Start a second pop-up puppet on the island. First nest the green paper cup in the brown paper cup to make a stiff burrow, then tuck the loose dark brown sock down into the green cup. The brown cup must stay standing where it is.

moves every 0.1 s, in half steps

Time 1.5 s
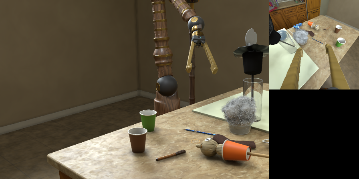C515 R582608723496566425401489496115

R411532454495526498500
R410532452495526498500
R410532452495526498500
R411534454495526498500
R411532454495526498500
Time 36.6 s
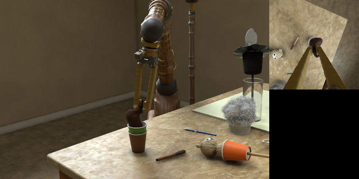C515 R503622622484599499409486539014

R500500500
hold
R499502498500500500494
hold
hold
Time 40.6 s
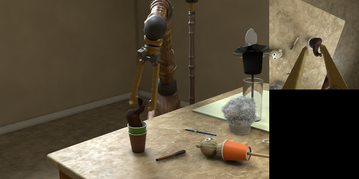C515 R503619622481598499409483539060

R498502501502500504500
R495508503503502510500
R493510504506502515500
R495508503509500518500
R496506505510500519500
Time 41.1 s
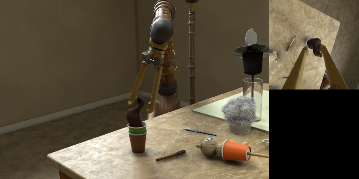C515 R502621623471596503412472538061

R496506505508502520500
R493504504509502522500
R495506503509500522500
R496506502508500519500
R496502502505502513500
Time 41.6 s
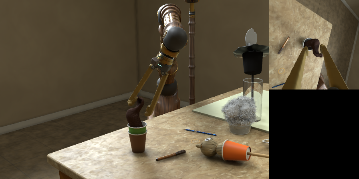C515 R500622623454588511419453535061

R498502501505502509500
hold
R501502502
hold
hold
R498500501
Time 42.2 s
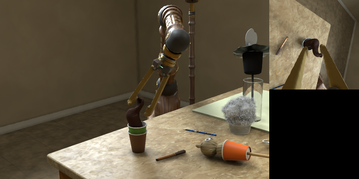C515 R500622623451586513421450535061

R495498503
R491496505
R489494506
R489494506
R491494505
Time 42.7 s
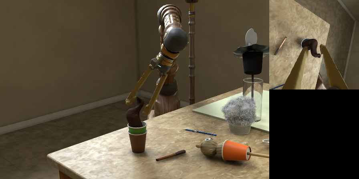C515 R498621624451586513421450535060

R491492505
R491492505
R491492505
R490494503
R490494503
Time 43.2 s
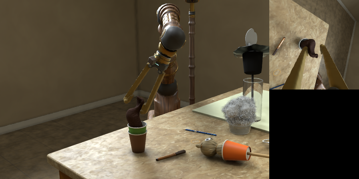C515 R496620625451586512421450535061

R493496504
R500500500
hold
hold
hold
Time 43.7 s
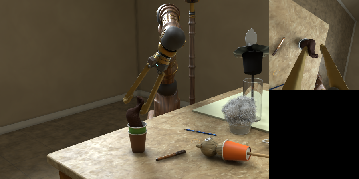C515 R496620625451586512421450535061

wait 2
R498496501
R496494502
R493490504
R491488505
R488486506498500501500
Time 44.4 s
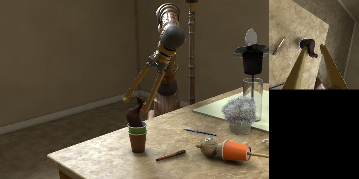C515 R496619625452587512420451535063

R500500500500500500500
R498504501501500502506
hold
hold
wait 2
R500500500500500500500
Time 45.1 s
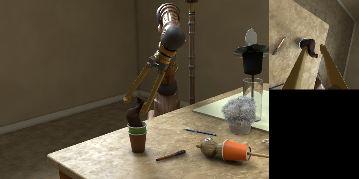C515 R496620625451586512420450534061

hold
R498498501500500500510
hold
R500500500
hold
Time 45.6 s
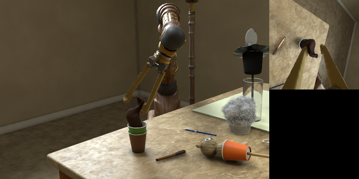C515 R496620625451587512420450534067

R500500500500500500494
hold
hold
R500498500500500500540
R500498500500500500540
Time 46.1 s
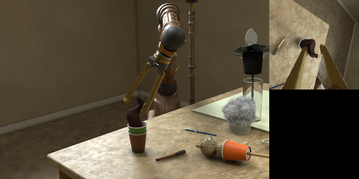C515 R496620625451587512420450534061

R500500500500500500540
R501500502500500500540
R501500502500500500540
R500498500500500500540
R500500500500500500540
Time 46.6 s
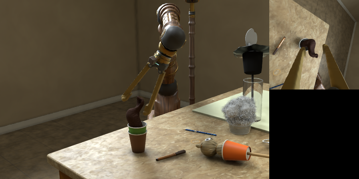C515 R496620625451587512420450534091

R500500500500500500539
hold
hold
hold
hold
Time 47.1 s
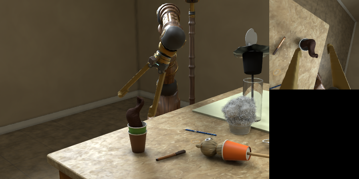C515 R496620625451587512420450534130

hold
hold
R498498501499502498500
R495498498496504493500
R495500496494506488500
R497502495492506484500
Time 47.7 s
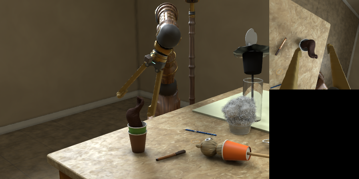C515 R495620625456589511419455537130

R501502493490506481500
R500502491489506479500
R497502490490506481500
R500504491492506480500
R500502491491506478500
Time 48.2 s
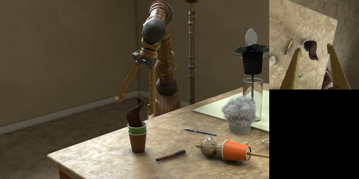C515 R495621622475597505415476546130

R498502492489506479500
R500502491490506481500
R498502492492506480500
R498508492492506480500
R499522494492506484500
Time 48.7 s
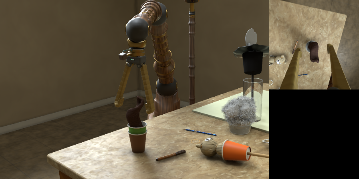C515 R495622620492600498415494552130

R499536498494504489500
R498544501
R496548502499500498500
R496550502
R495544503
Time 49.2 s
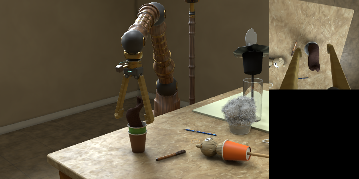C515 R494635620497600496415499553130

R497534504
R498522501
hold
R498502501
hold
hold
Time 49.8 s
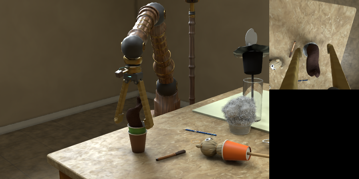C515 R494639620497600496415499553130

hold
R496498505
R492498506
R489500506
R489500506
R490498507
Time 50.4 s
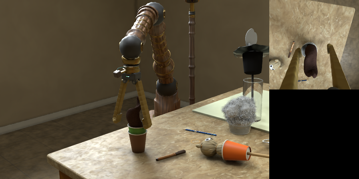C515 R491639622497600496415499553130

R492498506
hold
R500500500500500500500
hold
hold
